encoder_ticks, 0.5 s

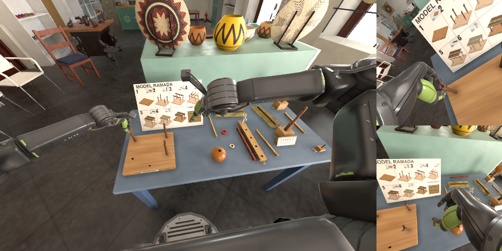R joints 107 41 -100 126 -119 80 -48, 464 -86 1072, 16 42 -89, 84 -53 -10, 18, tips 15 23 124, 15 71 126, 6 43 74, -10 40 66, -21 40 59. L joints 74 49 -88 91 -131 55 -124, 590 247 902, 1 0 -100, -100 -1 -1, 10, tips 15 -29 124, 15 -65 125, 6 -45 63, -10 -43 56, -21 -39 53. Torso joints 452. Base. Head -8 48. Camera 102 -11 1419, 66 -9 -74, -14 -99 0
3262,2513,913,3486,697,2962,1503,18,15,23,124,15,71,126,6,43,74,-10,40,66,-21,40,59,2894,2601,1046,3084,552,2678,637,10,15,-29,124,15,-65,125,6,-45,63,-10,-43,56,-21,-39,53,452,0,0,2048,1957,2591

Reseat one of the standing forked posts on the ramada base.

3262,2513,913,3487,697,2962,1503,18,15,24,124,15,71,125,6,44,74,-10,40,66,-21,40,59,2907,2606,1051,3095,564,2693,632,25,15,-19,124,16,-75,125,6,-44,69,-10,-41,61,-21,-39,57,452,0,0,2048,1957,2591
